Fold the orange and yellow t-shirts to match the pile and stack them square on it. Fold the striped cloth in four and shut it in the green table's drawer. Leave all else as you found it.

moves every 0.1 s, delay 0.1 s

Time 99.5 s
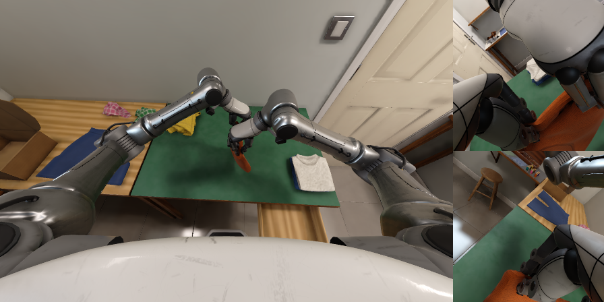C555 R507621333500600499400500502000t517539635i526555636m505557637r489552632e608598302 L508622361500600500400500502000t517458635i525443636m505445635r489448631e412595320 E500556

Rt506541479 Lt505461480
Rt506541479 Lt505461480 B499497500
Rt506541479 Lt505461480 B498489500
Rt506541479 Lt505461480 B495476500
Rt506541479 Lt505461480 B493463500
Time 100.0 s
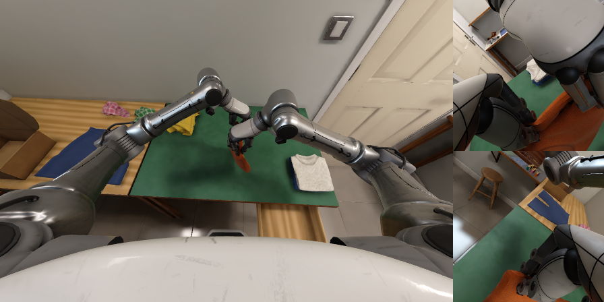C555 R508621333501600499400501502000t517539635i526555636m505557637r489552632e609598302 L509622361501600500400501502000t517458635i525443636m505445635r489449631e412595320 E500556

Rt506541479 Lt505461480 B490452500
Rt506541479 Lt505461480 B489443500
Rt506541479 Lt505461480 B488437500
Rt506541479 Lt505461480 B487434500
Rt506541479 Lt505461480 B487434500
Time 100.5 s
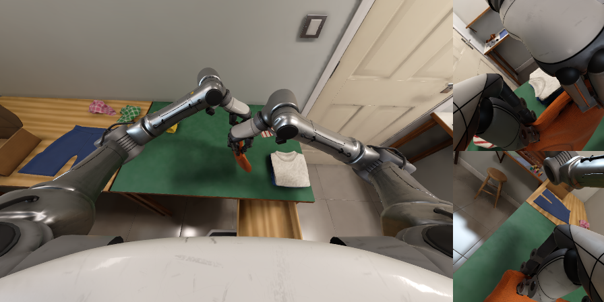C555 R507621333500600500400500502000t517539635i526555636m505557637r489552632e605598303 L508621361500600501400500502000t517458635i525443636m505445635r489449631e408595321 E500556

Rt506541479 Lt505461480 B487436500
Rt506541479 Lt505461480 B489442500
Rt506541479 Lt505461480 B490450500
Rt506541479 Lt505461480 B492460499
Rt506541479 Lt505461480 B494472499
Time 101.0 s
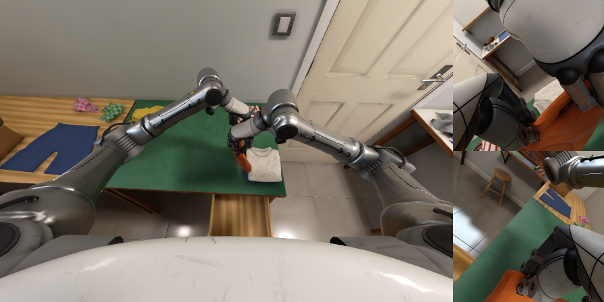C555 R507622333500600499400500502000t517539635i526555636m505557637r489552632e607598302 L507622361500600500400500502000t517458635i525443636m505445635r489448631e410595321 E500556

Rt506541479 Lt505461480 B497486500
Rt506541479 Lt505461480
Rt506541479 Lt505461480
Rt506541479 Lt505461480
Rt506541479 Lt505461480
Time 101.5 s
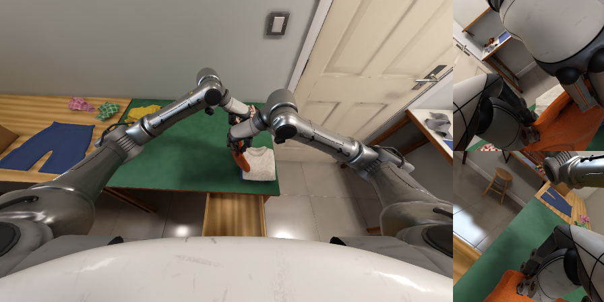C555 R507621333500600499400500502000t517539635i526555636m505557637r489552632e608598302 L508622361501600500400501502000t517458635i525443636m505445635r489449631e412595320 E500556

Rt506541479 Lt505461480
Rt506541479 Lt505461480
Rt506541479 Lt505461480
Rt506541479 Lt505461480
Rt506541479 Lt505461480
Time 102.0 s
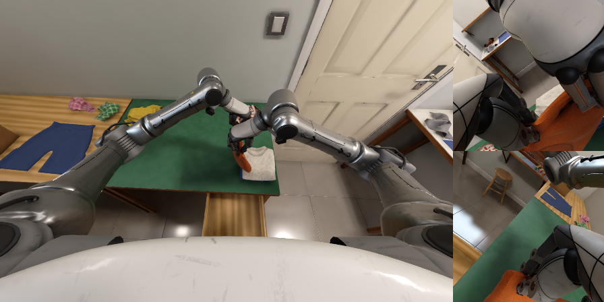C555 R507621333500600499400500502000t517539635i526555636m505557637r489552632e608598302 L508622361500600500400500502000t517458635i525443636m505445635r489448631e412595320 E500556

Rt506541479 Lt505461480
Rt506541479 Lt505461480
Rt506541479 Lt505461480
Rt506541479 Lt505461480
Rt506541479 Lt505461480
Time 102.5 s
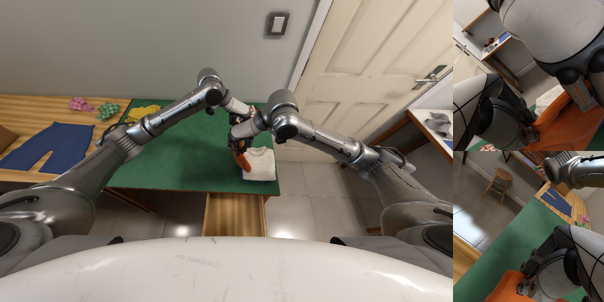C555 R507621333500600499400500502000t517539635i526555636m505557637r489552632e608598302 L508622361500600500400500502000t517458635i525443636m505445635r489448631e412595320 E500556

Rt506541479 Lt505461480
Rt506541479 Lt505461480
Rt506541479 Lt505461480
Rt506541479 Lt505461480
Rt506541479 Lt505461480
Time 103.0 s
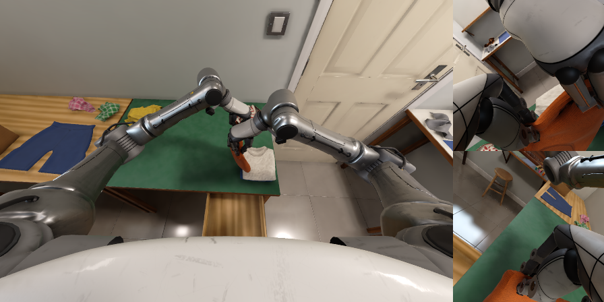C555 R507621333500600499400500502000t517539635i526555636m505557637r489552632e608598302 L508622361500600500400500502000t517458635i525443636m505445635r489448631e412595320 E500556

Rt506541479 Lt505461480
Rt506541479 Lt505461480
Rt506541479 Lt505461480
Rt506541479 Lt505461480
Rt506541479 Lt505461480
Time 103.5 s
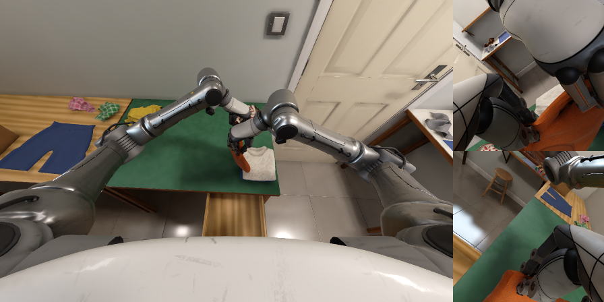C555 R507621333500600499400500502000t517539635i526555636m505557637r489552632e608598302 L508622361500600500400500502000t517458635i525443636m505445635r489448631e412595320 E500556

Rt506541479 Lt505461480
Rt506541479 Lt505461480
Rt506541479 Lt505461480
Rt506541479 Lt505461480
Rt506541479 Lt505461480
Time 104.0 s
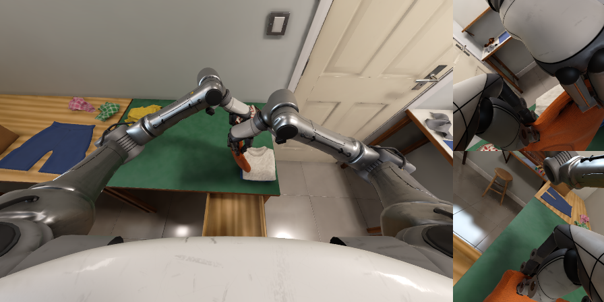C555 R507621333500600499400500502000t517539635i526555636m505557637r489552632e608598302 L508622361500600500400500502000t517458635i525443636m505445635r489448631e412595320 E500556

Rt506541479 Lt505461480
Rt506541479 Lt505461480
Rt506541479 Lt505461480
Rt506541479 Lt505461480
Rt506541479 Lt505461480
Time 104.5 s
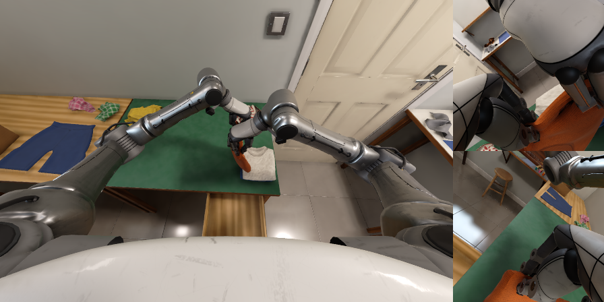C555 R507621333500600499400500502000t517539635i526555636m505557637r489552632e608598302 L508622361500600500400500502000t517458635i525443636m505445635r489448631e412595320 E500556

R501499499500500502500t506541479 L501499499500500501500t505461480
R503499499500500505500t506541479 L503499499500500504500t505461480
R506500498501500507500t506541479 L506499498500500506500t505461480
R508500498501500509500t506541479 L509499498501500508500t505461480
R509501498500500511500t506541479 L509500499501500509500t505461480
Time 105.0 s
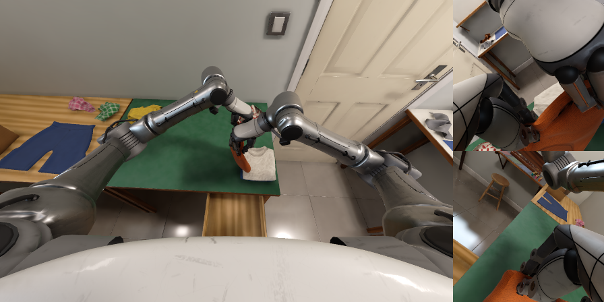C555 R509622333493600500400493502000t517540635i526555636m505557637r489552632e611599299 L510622361495600500400495502000t517458635i525444636m505445635r489449631e414594322 E500556

R509500498500500512500t506541479 L510500499501500509500t505461480
R510501498501500513500t506541479 L510500498500500510500t505461480
R510501498501501513500t506541479 L510500498500500510500t505461480
R510501498500501514500t506541479 L511500498501500511500t505461480
R511501498500500514500t506541479 L511500498501500511500t505461480
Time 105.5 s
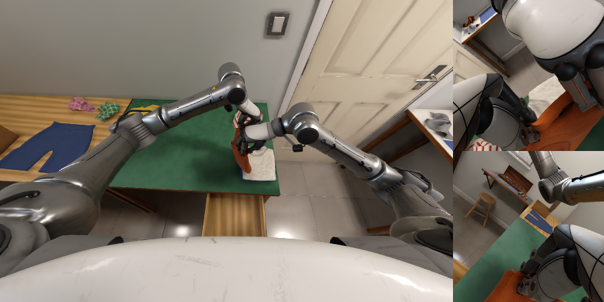C555 R513622333471596501404471502000t517540635i526555636m505557637r489552632e619603286 L514622361477597500403477502000t517459635i525444636m505445635r489449631e423588327 E500556

R510501498500500514500t506541479 L511500498501500511500t505461480
R510501498501500514500t506541479 L511500498500500511500t505461480
R509501498501500514500t505541479 L510500498500500511500t505461480
R509502498500500513500t505541479 L510500498501500510500t505461480
R508502498500500512500t505540479 L509500499501500509500t505461480
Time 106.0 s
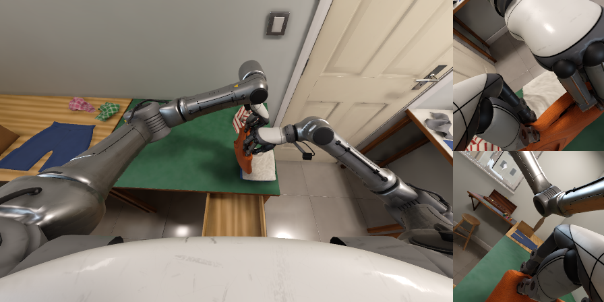C555 R517622332448585502415448502000t517540635i526555636m505557637r489552632e624606272 L519623360458591500409458502000t517459635i525444636m505445635r489448631e436581331 E500556

R507501498500500511500t505540479 L508500499501500509500t505461480e522484504
R506501498500500509500t505540479 L507499498500500508500t505461480e520481505
R505501498500500508500t505540479 L506499498501500506500t505461480e517482505
R503501499500500506500t505540479 L504500498500500504500t505461480e512489502
Rt505540479 Lt505461480
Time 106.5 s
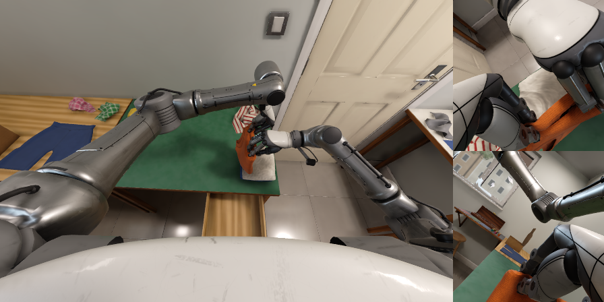C555 R521623332434575502425434502000t517541635i526555636m505558637r489552632e623611264 L523623360446584501416446502000t517459635i525444636m505445635r489448631e446574333 E500556

Rt505540479 Lt505461480
Rt505540479 Lt505461480
Rt505540479 Lt505461480
Rt505540479 Lt505461480
Rt505540479 Lt505461480
R499499498t505540479 Lt505461480
R498499498t505540479 Lt505461480
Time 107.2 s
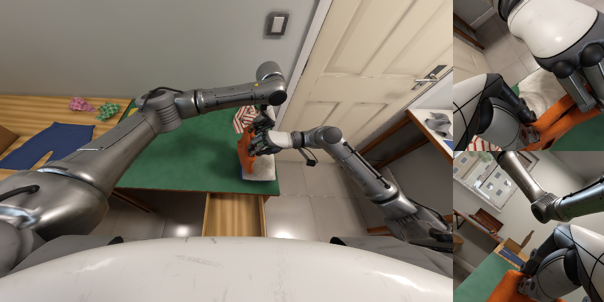C555 R521623332433574502426433502000t517541635i526555636m505558637r489552632e622612263 L523623360446584501416446502000t517459635i525444636m505445635r489448631e447573334 E500556

Rt505540479 Lt505461480
Rt505540479 Lt505461480
Rt505540479 Lt505461480
Rt505540479 Lt505461480
Rt505540479 Lt505461480
Rt505540479 Lt505461480
Rt505540479 Lt505461480
R496499499t505540479 L497498499t505461480
R490499499500500501500t505540479 L493499500t505461480
R485499499t505540479 L490499500t505461480
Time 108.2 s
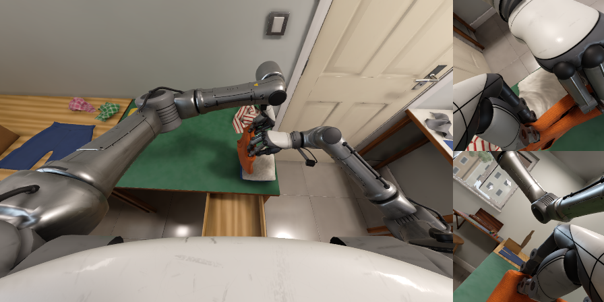C555 R520623332433574502426433502000t517541635i526555636m505558637r489552632e622612263 L523623360446584501416446502000t517459635i525444636m505445635r489448631e447573334 E500556

R483499499500500502500t505540479 L489499500501501500500t505461480
R485499499500500502500t505540479 L491499500t505461480
R487500499500500502500t505540479 L492500500t505461480
R490502499500500503500t505540479 L495501499t505461480
R495504499500500503500t505540479 L497502499t505461480
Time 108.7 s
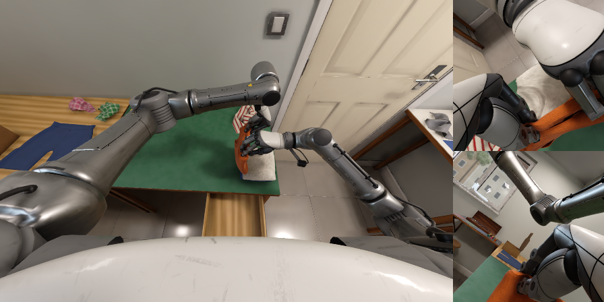C555 R513623332431572502428431502000t517541635i526555636m505558637r489552632e618615265 L519623361446584502416446502000t517459635i525444636m505445635r489448631e443573334 E500556

R500507498500500503500t505540479 L500506499t505461480
R505511498501500503500t505540479 L504511499t505461480
R509513498500500503500t505540479 L507513499t505461480
R512509498500500502500t505540479 L510509499t505461480
R514506498t505540479 L511506498t505461480
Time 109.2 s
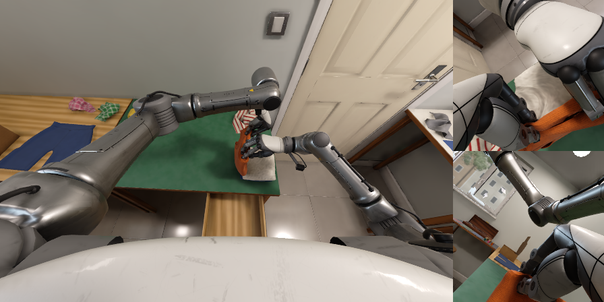C555 R516628332426568502432426502000t517541635i526555636m505558637r489552631e616619261 L521629361445584502416445502000t517459635i525444636m505445635r489448631e446576333 E500556

R516503498t505540479 L513504498t505461480
R518503498500500501500t505540479 L513503498t505461480
R518503498t505540479 L513503498t505461480
R516504498t505540479 L512504498t505461480
R515505498t505540479 L511505499t505461480
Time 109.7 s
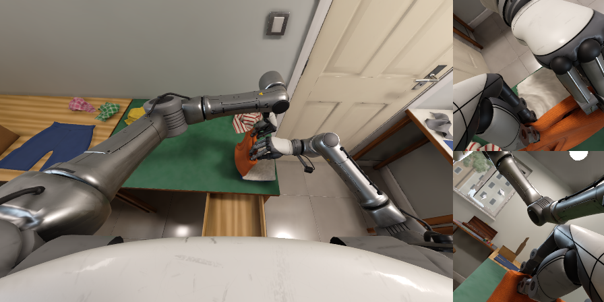C555 R524630332426567502433426502000t517541635i526555636m505558637r489552631e617618257 L527631360445584502416445502000t517459635i525444636m505445635r489448631e451576332 E500556

R514506498t505540479 L511505499t505461480
R512505498t505540479 L510505499t505461480
R511505498t505540479 L509505498t505461480
R510505499t505540479 L509505498t505461480
R509506499t505540479 L508505499t505461480
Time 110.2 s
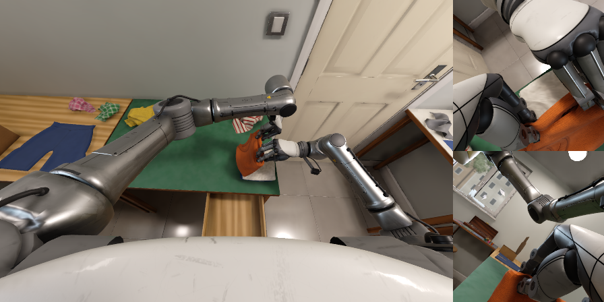C555 R531633332426567502433426502000t517541635i526555636m505558637r489552631e619618254 L533634360445584502416445502000t517459635i525444636m505445635r489448631e458576330 E500556

R508505498t505540479 L507504499t505461480
R506503498t505540479 L505503498t505461480
Rt505540479 Lt505461480
Rt505540479 Lt505461480
Rt505540479 L498499500t505461480
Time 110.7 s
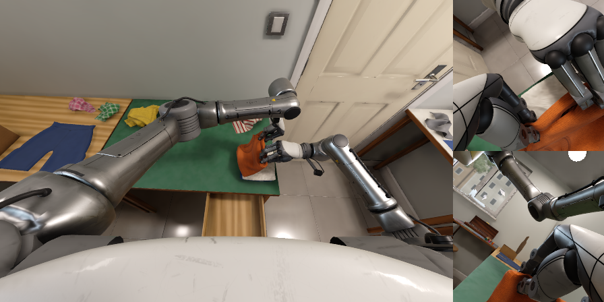C555 R534635331426567502433426502000t517541635i526555636m505558637r489552631e619618253 L536636360445584502416445502000t517459635i525444636m505445635r489448631e462577329 E500556

Rt505540479 Lt505461480
Rt505540479 Lt505461480
Rt505540479 Lt505461480
R500500499t505540479 L500500498t505461480
R503502498t505540479 L503502498t505461480
R506504498t505540479 L506504498t505461480
R508506498t505540479 L509505498t505461480e514495498
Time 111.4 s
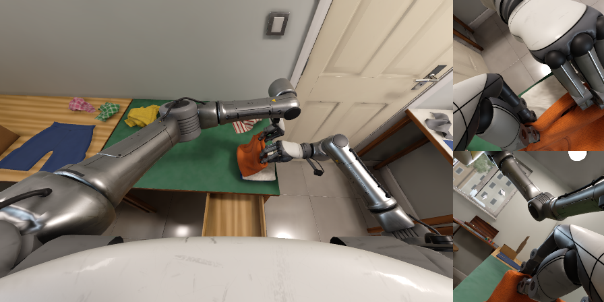C555 R535636331426567502433426502000t517541635i526555636m505558637r489552631e619618252 L537637360446584502416446502000t517459635i525444636m505445635r489448631e462577329 E500556

R509508498t505540479 L511506498t505461480e515491498
R510509497t505540479 L511507498t505461480e517489499
R510510497t505540479 L511509497t505461480e516489498
R510511497t505540479 L510510497t505461480e517489498
R509512498t505540479 L509510498t505461480e517490497
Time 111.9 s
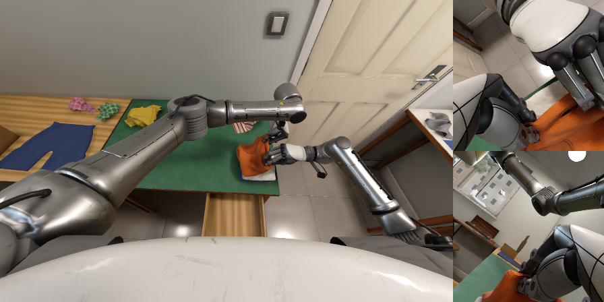C555 R540640331426567502433426502000t517541635i526555636m505558637r489552631e619618251 L542641359445584502416445502000t517459635i525444636m505445635r489448631e469573328 E500556

R508512498t505540479 L509511498t505461480e517492495
R508512498t505540479 L508511498t505461480e516495494
R508512497t505540479 L507511497t505461480e517497494
R507512497t505540479 L506511497t505461480e516499493
R505512497t505540479 L504511498t505461480e514501493
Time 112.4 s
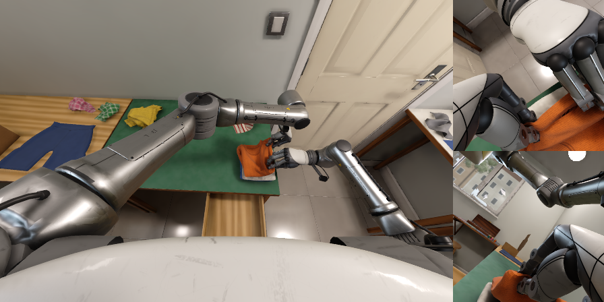C555 R545647330426567502433426502000t517541635i526555636m505558637r489552631e619619249 L547647358445584502416445502000t517459635i525444636m505445635r489449631e476569326 E500556

R504511498t505540479 L503510498t505461480e513502493
R503510498t505540479 L502509499t505461480e513500494
R502507498t505540479 L502506498t505461480
Rt505540479 Lt505461480
R500500498t505540479 Lt505461480
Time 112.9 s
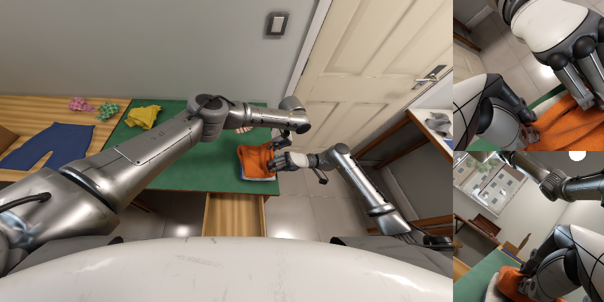C555 R547653330426567502433425502000t517541635i526555636m505558637r489552631e618620249 L550652358445584502416445502000t517459635i525444636m505445635r489449631e481569324 E500556

Rt505540479 Lt505461480
Rt505540479 Lt505461480
Rt505540479 Lt505461480
Rt505537482i494478490m501488493r500501500 L499499499t505463481i494523489m500510494r500499500
Rt502521491i497492496m501497496r500508501 Lt502479491i498507497m501500498r500491501
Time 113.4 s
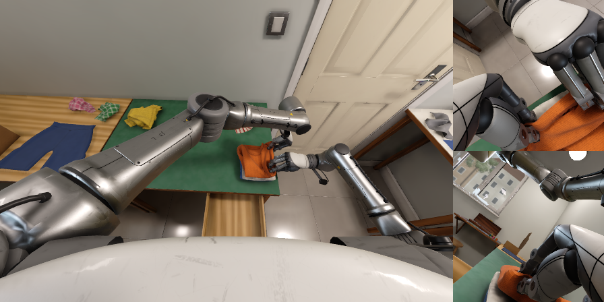C555 R547653330426567502433426502000t517541635i526556636m505558637r489552632e618620249 L550652358446584502416446502000t517459635i525444636m505445635r489448631e481569324 E500556

R499500499t499497498i499509499m501512499r500514500 L499499499t499503498i499491499m502487500r500486501
R499500498t498485500i500518499m499516499r500516500 L500499499500500499500t497515500i500484500m501486500r500483500
R500500498t497483500i499516498m500515499r500511499 L500500498t497518501i499481500m501483501
Ri500512500m500507500r500510500 L500500498500499499500i500488499m500490500r500490500
R500500498t499496500i500504500r500506500 L500500498500499499500t499504500i500497499r500494500
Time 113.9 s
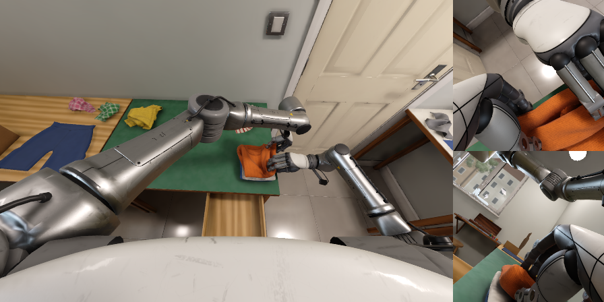C555 R548653329426567502433426502031t515527634i525573635m507575635r489570631e618620249 L550653358446584502416446502030t515472635i525425636m507427635r489429631e481569324 E500556

Rt500500501i500500501m500499500 Lm500499500
R499500498t500501500i500499500 L500500498500500499500i500501500m500501500
L500500498500500498500t500499500
R499500498
L499499498
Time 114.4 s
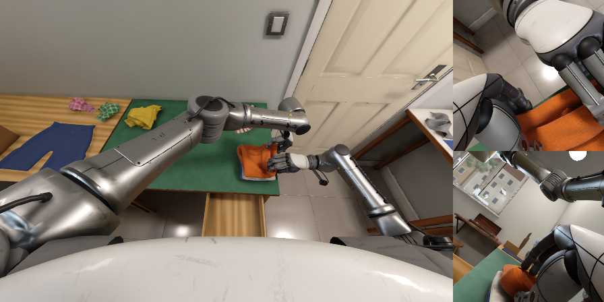C555 R548654329426567502433426502032t515526634i525575635m507575635r489575632e617620248 L551653358448585501415448502033t515474634i525425635m506425635r489425631e481570324 E500556

hold
R500499499
hold
hold
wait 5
R504496499500499497500 L502493498500500496500
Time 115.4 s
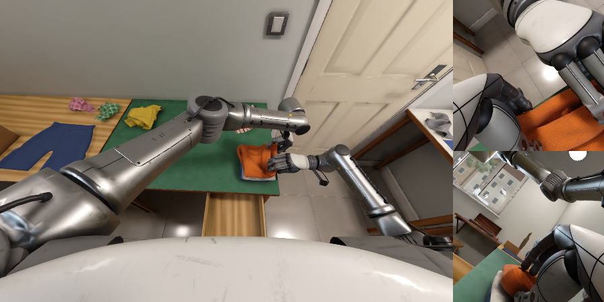C555 R548654329426567502433426502032t515526634i525575635m507575635r489575632e618620248 L551653358448585501415448502032t515474634i525425635m506425635r489425631e481570324 E500556

R509492499500499495500 L506488497500500493500
R513489499500500494500 L507483498500501490500
R514488498499500493500e516484501 L505482498500500489500e482490511
R514486497499501492500e519481499 L500479500499499488500e476488514
R514484496500501491500 L494475502499498488500
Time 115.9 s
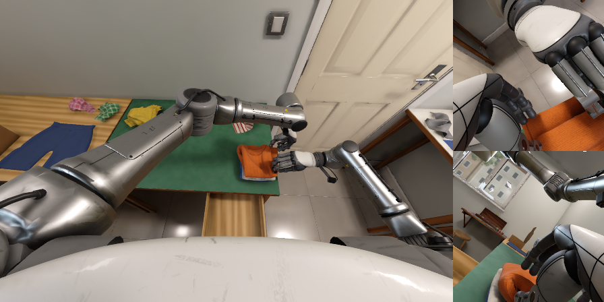C555 R555649328434575501425434502032t515526634i525575635m507575635r489575632e625613248 L555646357463593501407463502032t515473634i525425635m506425635r489424631e471566329 E500556

R514482495500502490500 L487471505500497488500
R513480495500502489500 L482469507500497487500
R511481494500503489500 L477474508499496487500
R509482495499503489500 L474480508499496488500
R507484495499503491500 L473490507500498491500
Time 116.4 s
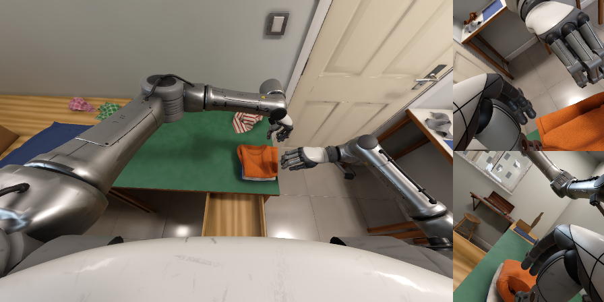C555 R562641326449586503414449506032t515526634i525575635m507575635r489575632e635601244 L547633361484599500401484496032t515473634i525425635m506425635r489425631e448563336 E500556

R505486496500503494500 L474496506500499494500
R504488496500503495500 L473500505499500497500
R504489495499503495500 L471499505499500498500e473499500
R504489495499503495500 L469499505500500497500e470500499
R502489496499502495500 L468499505500500497500e470501498
